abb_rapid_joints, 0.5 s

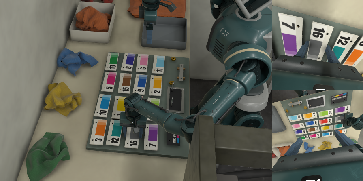R joints 122 9 -92 80 -59 98 -107, 416 22 409, 0 0 -100, 0 100 0, 110. L joints 69 50 -90 93 75 -75 -49, 469 267 38, 0 1 -100, 100 -6 0, 57. Torso joints 428. Base. Camera 439 1241 1334, 1 -69 -72, -100 -4 2
T_ROB_R: MoveAbsJ [122.1,8.7,-92.4,80.2,-59.1,97.7,-107.0], vmax, fine, tool0;
T_ROB_R: g_MoveTo 110.0;
T_ROB_L: MoveAbsJ [69.2,50.4,-89.7,93.3,75.0,-75.4,-48.6], vmax, fine, tool0;
T_ROB_L: g_MoveTo 57.2;
Set_torso [427.7];
Set_base [0.0,0.0,0.0];

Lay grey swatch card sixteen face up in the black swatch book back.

T_ROB_R: MoveAbsJ [120.0,10.3,-95.4,83.1,-60.8,93.9,-99.7], vmax, fine, tool0;
T_ROB_R: g_MoveTo 65.3;
T_ROB_L: MoveAbsJ [73.4,51.5,-90.3,102.5,76.4,-79.6,-41.3], vmax, fine, tool0;
T_ROB_L: g_MoveTo 52.4;
Set_base [-0.2,0.0,0.0];
